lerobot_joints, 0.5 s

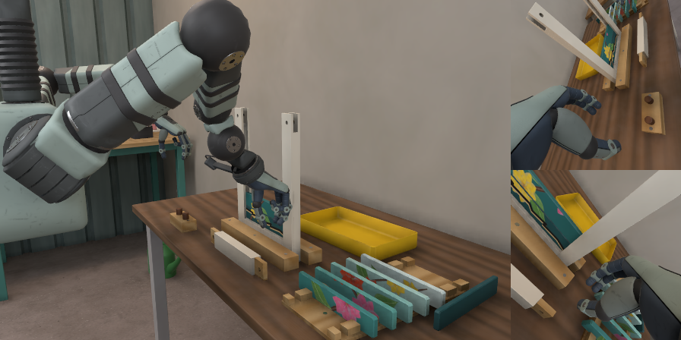R joints 133 33 49 128 56 19 -2, 471 -158 127, 1 -1 -100, 100 0 1, 21, tips 13 23 105, 20 56 105, 5 56 106, -9 34 55. L joints 170 70 21 114 50 -27 -88, 434 318 198, -1 0 -100, -71 70 1, 52, tips 13 -7 104, 19 -72 105, 6 -71 105, -8 -34 55. Torso joints 598. Base. Camera 23 -905 422, 47 85 -21, 87 -49 -3
{"right_j1.pos": 133.4, "right_j2.pos": 32.9, "right_j3.pos": 49.1, "right_j4.pos": 128.4, "right_j5.pos": 56.3, "right_j6.pos": 18.6, "right_j7.pos": -2.2, "right_grip.pos": 26, "right_thumb_x.pos": 12.5, "right_thumb_y.pos": 22.6, "right_thumb_z.pos": 104.8, "right_index_x.pos": 20.1, "right_index_y.pos": 55.8, "right_index_z.pos": 105.4, "right_middle_x.pos": 5.0, "right_middle_y.pos": 56.4, "right_middle_z.pos": 105.7, "right_ring_x.pos": -8.6, "right_ring_y.pos": 34.1, "right_ring_z.pos": 55.2, "left_j1.pos": 169.7, "left_j2.pos": 69.6, "left_j3.pos": 20.7, "left_j4.pos": 114.2, "left_j5.pos": 50.3, "left_j6.pos": -26.7, "left_j7.pos": -87.8, "left_grip.pos": 64, "left_thumb_x.pos": 12.6, "left_thumb_y.pos": -7.2, "left_thumb_z.pos": 104.2, "left_index_x.pos": 19.5, "left_index_y.pos": -71.7, "left_index_z.pos": 105.5, "left_middle_x.pos": 5.7, "left_middle_y.pos": -71.4, "left_middle_z.pos": 105.5, "left_ring_x.pos": -8.2, "left_ring_y.pos": -33.8, "left_ring_z.pos": 55.0, "t1.pos": 597.6, "forward.pos": 0.0, "left.pos": 0.0, "turn_left.pos": 0.0}

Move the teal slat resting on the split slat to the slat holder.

{"right_j1.pos": 131.5, "right_j2.pos": 9.7, "right_j3.pos": 57.4, "right_j4.pos": 112.4, "right_j5.pos": 59.0, "right_j6.pos": 8.3, "right_j7.pos": 9.2, "right_grip.pos": 26, "right_thumb_x.pos": 12.7, "right_thumb_y.pos": 22.4, "right_thumb_z.pos": 104.8, "right_index_x.pos": 20.1, "right_index_y.pos": 55.9, "right_index_z.pos": 105.4, "right_middle_x.pos": 5.0, "right_middle_y.pos": 56.4, "right_middle_z.pos": 105.7, "right_ring_x.pos": -8.6, "right_ring_y.pos": 34.2, "right_ring_z.pos": 54.9, "left_j1.pos": 169.6, "left_j2.pos": 69.5, "left_j3.pos": 20.8, "left_j4.pos": 114.2, "left_j5.pos": 50.2, "left_j6.pos": -26.7, "left_j7.pos": -87.7, "left_grip.pos": 64, "left_thumb_x.pos": 12.6, "left_thumb_y.pos": -7.3, "left_thumb_z.pos": 104.2, "left_index_x.pos": 19.4, "left_index_y.pos": -71.6, "left_index_z.pos": 105.5, "left_middle_x.pos": 5.7, "left_middle_y.pos": -71.6, "left_middle_z.pos": 104.7, "left_ring_x.pos": -8.2, "left_ring_y.pos": -33.8, "left_ring_z.pos": 55.1, "t1.pos": 597.4, "forward.pos": 0.0, "left.pos": -0.1, "turn_left.pos": 0.0}
